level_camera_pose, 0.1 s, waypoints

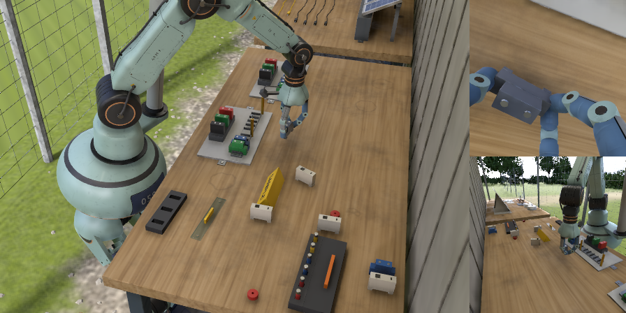R 177 880 1335, 0 100 1, 46 -1 89, 35, tips 0 -61 146, 6 5 145, -5 5 145. Base. Camera 935, 0 60 80, 100 0 0
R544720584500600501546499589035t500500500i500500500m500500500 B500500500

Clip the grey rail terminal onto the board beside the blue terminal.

R538719581499600502578500563021t500528497i483483485m517483484 B500499500
